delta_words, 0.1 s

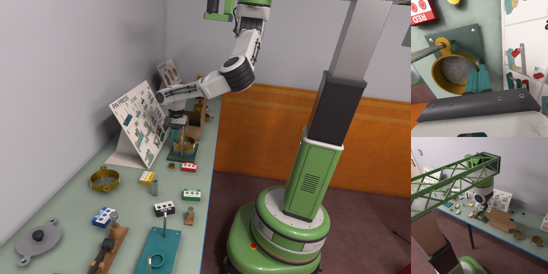R -92 525 1007, 0 100 0, -99 0 11, 4. Base. Camera 586, 5 44 90, 99 -10 0

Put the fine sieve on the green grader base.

R right 0 tipaway 0 open 12 B500500500
